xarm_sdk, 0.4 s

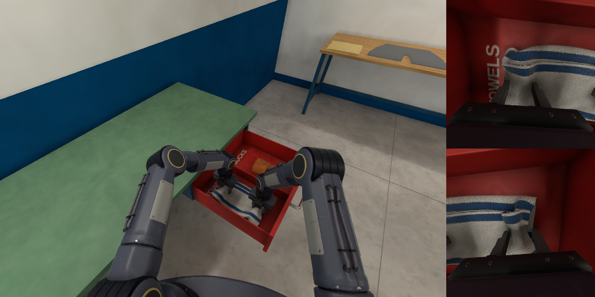R 522 -79 646, 0 1 -100, -43 -90 -1, 48. L 604 98 645, 0 0 -100, -42 -91 0, 48. Base. Camera 54 14 1500, 69 12 -71, 17 -99 0
right.set_servo_cartesian([522.3, -79.0, 645.8, -179.7, 0.1, -25.3])
right.set_gripper_position(371)
left.set_servo_cartesian([604.0, 97.7, 645.0, 180.0, 0.0, -24.6])
left.set_gripper_position(369)
base.move(0.0, 0.0, 0.0)

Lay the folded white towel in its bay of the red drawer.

right.set_servo_cartesian([521.9, -79.3, 673.9, -179.8, 0.2, -25.3])
right.set_gripper_position(370)
left.set_servo_cartesian([603.8, 97.8, 673.6, 180.1, 0.0, -24.5])
